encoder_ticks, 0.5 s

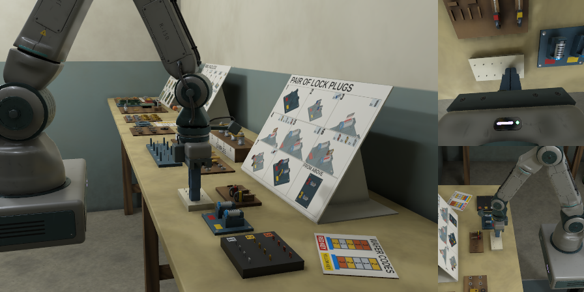R joints 5 21 -9 135 9 24 -23, 398 -76 27, 0 1 -100, 1 -100 -1, 1. Torso joints 503. Camera 205 -948 331, 27 94 -22, 96 -27 0
2104,2288,1945,3586,2154,2326,1790,1,503

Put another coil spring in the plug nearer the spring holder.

2073,2264,1919,3583,2124,2350,1825,0,503
